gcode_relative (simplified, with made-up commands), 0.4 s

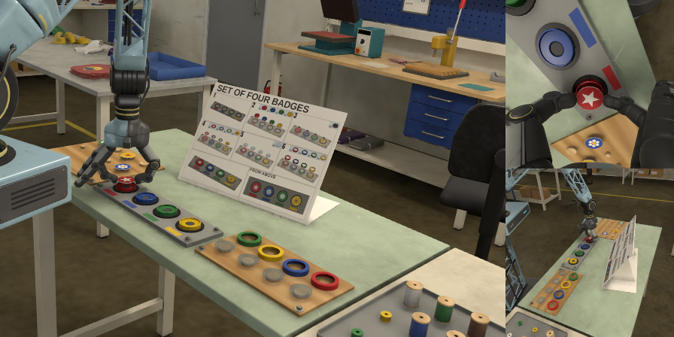R 641 162 23, 0 0 -100, -60 80 0, 42, tips 0 -33 158, 30 116 164, 0 32 160, -30 118 162. Camera -483 -787 615, 83 43 -34, 49 -87 9

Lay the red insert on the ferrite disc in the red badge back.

G91 G1 X-0.4 Y-0.1 Z-0.8 A0.0 B0.0 C0.0 S42.0
M100 (thumb) 0.0 -1.7 0.4
M100 (index) 0.0 -3.3 3.8
M100 (middle) 0.0 1.2 -0.1
